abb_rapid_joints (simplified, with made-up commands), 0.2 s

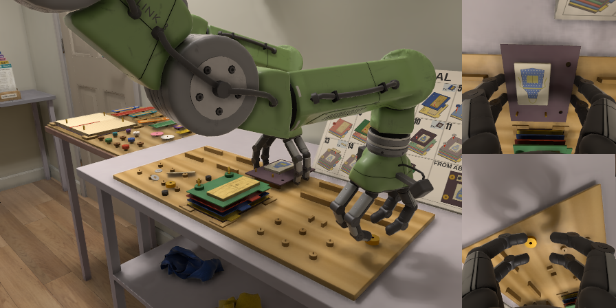R joints 16 -16 50 58 149 111 -29, 458 -283 844, 3 8 -100, -92 39 1, 32, tips 18 -24 131, 18 24 131, -18 24 130, -18 -23 131. L joints -19 42 10 21 25 -87 135, 604 23 830, 0 1 -100, 1 -100 -1, 107, tips 18 62 147, 18 -61 147, -18 -61 146, -18 62 147. Torso joints 818. Base. Camera -100 -529 1183, 66 68 -33, 71 -70 -2
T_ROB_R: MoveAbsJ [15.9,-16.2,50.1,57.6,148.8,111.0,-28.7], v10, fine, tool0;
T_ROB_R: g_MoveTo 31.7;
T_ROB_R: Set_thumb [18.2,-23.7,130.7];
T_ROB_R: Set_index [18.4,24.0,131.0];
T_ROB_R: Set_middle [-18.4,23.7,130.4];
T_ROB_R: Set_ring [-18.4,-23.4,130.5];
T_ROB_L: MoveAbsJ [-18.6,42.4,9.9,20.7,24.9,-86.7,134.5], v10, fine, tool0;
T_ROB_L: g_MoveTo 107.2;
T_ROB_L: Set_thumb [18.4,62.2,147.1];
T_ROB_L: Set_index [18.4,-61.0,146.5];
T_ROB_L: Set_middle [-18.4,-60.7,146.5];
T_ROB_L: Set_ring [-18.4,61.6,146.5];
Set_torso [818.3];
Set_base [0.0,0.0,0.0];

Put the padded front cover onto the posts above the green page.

T_ROB_R: MoveAbsJ [16.0,-15.4,51.8,54.3,148.5,112.0,-51.0], v80, fine, tool0;
T_ROB_R: g_MoveTo 32.1;
T_ROB_R: Set_thumb [18.3,-23.6,130.7];
T_ROB_R: Set_index [18.4,24.4,131.2];
T_ROB_R: Set_middle [-18.4,23.3,130.5];
T_ROB_R: Set_ring [-18.4,-23.0,130.6];
T_ROB_L: MoveAbsJ [-18.6,42.4,9.9,20.7,24.9,-86.7,134.6], v10, fine, tool0;
T_ROB_L: g_MoveTo 90.8;
T_ROB_L: Set_thumb [18.4,58.9,147.6];
T_ROB_L: Set_index [18.4,-53.0,147.5];
T_ROB_L: Set_middle [-18.4,-53.6,147.6];
T_ROB_L: Set_ring [-18.4,54.7,147.6];
